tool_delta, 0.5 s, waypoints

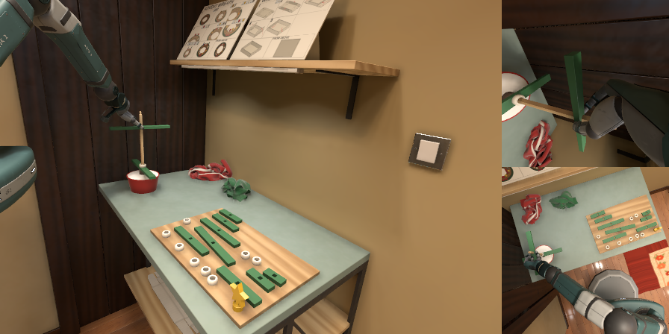R -463 227 1173, 58 68 45, -61 0 79, 12, tips 15 27 124, 15 63 125, 7 45 62. Base. Camera 520, 2 30 95, 100 -8 0

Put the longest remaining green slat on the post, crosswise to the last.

R587501581502500502488t501513496i502487496m500500500 B500500500
